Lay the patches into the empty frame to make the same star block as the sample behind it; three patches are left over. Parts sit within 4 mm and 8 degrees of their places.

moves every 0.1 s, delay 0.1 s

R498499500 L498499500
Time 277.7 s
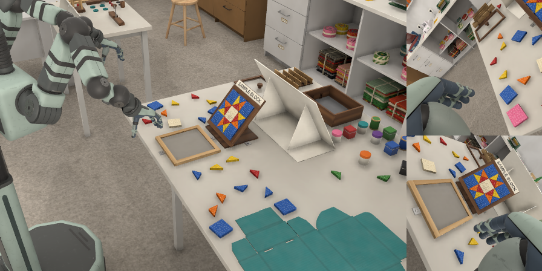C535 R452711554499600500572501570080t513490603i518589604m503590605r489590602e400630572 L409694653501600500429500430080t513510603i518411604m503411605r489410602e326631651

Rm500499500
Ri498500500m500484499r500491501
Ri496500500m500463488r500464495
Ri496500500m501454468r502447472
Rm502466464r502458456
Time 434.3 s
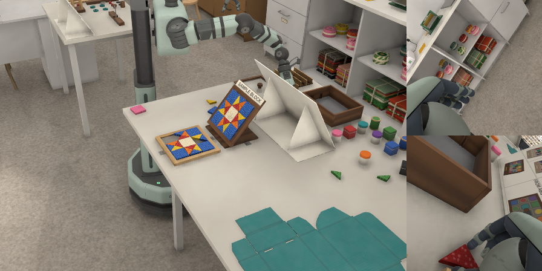C535 R610767713515599502509501400014t513521604i513558605m505536563r492534556e547681728 L543720889500600500405500468080t513510603i518411604m503411605r489410602e458676900

R499500499t500499500i500499500
Rt500503499i500495499
Rt500506499i500494499m500500498r500500498
Ri501494499m500500497
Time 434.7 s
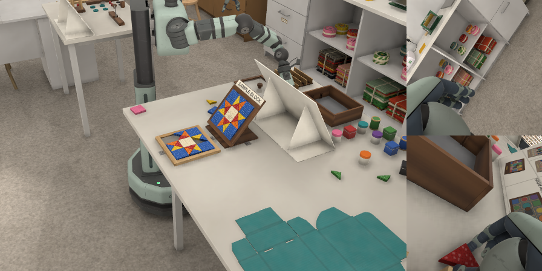C535 R610767713515599502509501400011t513522604i513555605m505536562r492534555e547682728 L543720889500600500405500468080t513510603i518411604m503411605r489410602e458676900

R499498499r500500498
R499488499m500500497r500500498
R498477500500499500500r500500498
R492468505500491500500m500500498r500500498
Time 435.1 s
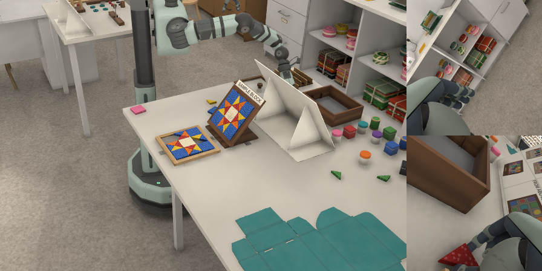C535 R610764713515599502510501400010t512523604i513554605m505536558r492534552e547680728 L543720889500600500405500468080t513510603i518411604m503411605r489410602e458676900

R485467511499482501500
R477475518499474502500
R473486523499468503500m500501499r500501499
R473491524498465503500
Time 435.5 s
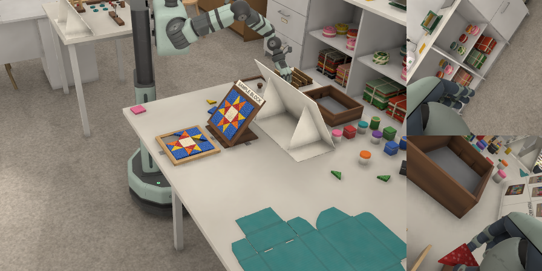C535 R603753719512599505538500407010t512523604i513554605m505536557r492534550e542664723 L542720889500600500405500468080t513510603i518411604m503411605r489410602e458676900

R473493523498464503500e485477482
R474493523498464503500e486481481
R474493522498465502500
R474493522497465502500
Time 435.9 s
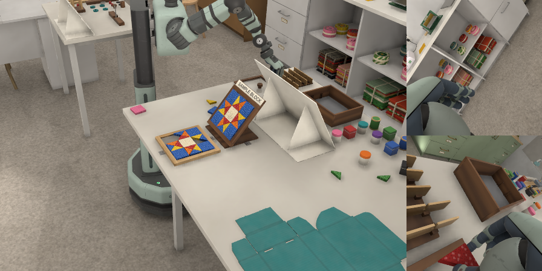C535 R592750730505600506580500439010t512523604i513554605m505537556r492535550e535653715 L543720889500600500405500468080t513510603i518411604m503411605r489410602e458676900

R474493522497465501500t501506499i500494499
R473493523497465501500
R472493524497466501500
R473493523497470500500
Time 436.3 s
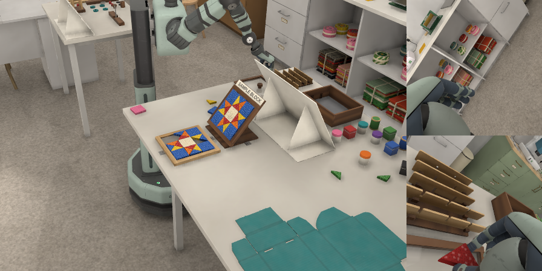C535 R580747740501600503599500487010t513523604i513554606m505537556r492535550e529647708 L543720889500600500405500468080t513510603i518411604m503411605r489410602e458676900

R476494519498476500500
R486496511499486500500
R495498504
hold
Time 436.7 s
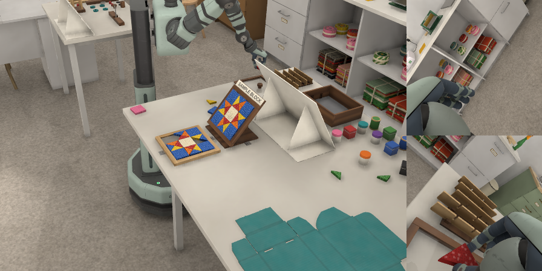C535 R573745747501600500599499516010t513523604i513554606m505537556r492535550e525644704 L543720889500600500405500468080t513510603i518411604m503411605r489410602e458676900

hold
B499500499
B494500492
B485501479
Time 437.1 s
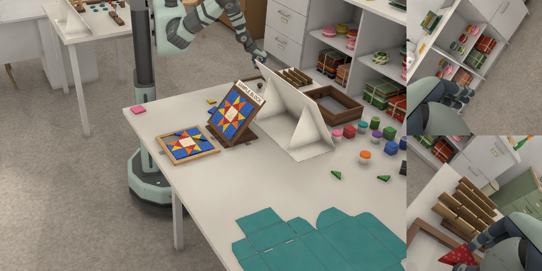C535 R573746747500600500599500515010t513523604i513554606m505537556r492535550e525644704 L543720889500600500405500468080t513510603i518411604m503411605r489410602e458676900

B474501463
B464502450
B456503439
B451504431
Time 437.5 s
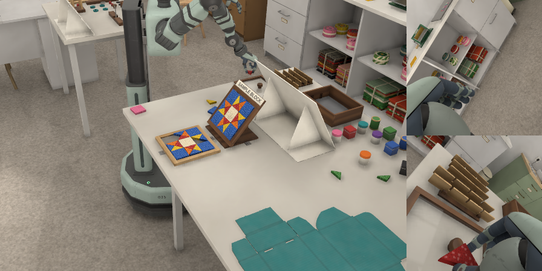C535 R557746731500600500600500504010t513523604i513554606m505537556r492535550e508644696 L544720876500600500402500480080t513510603i518411604m503411605r489410602e460676898

B449504427
B449504427
B451504431
B456504438
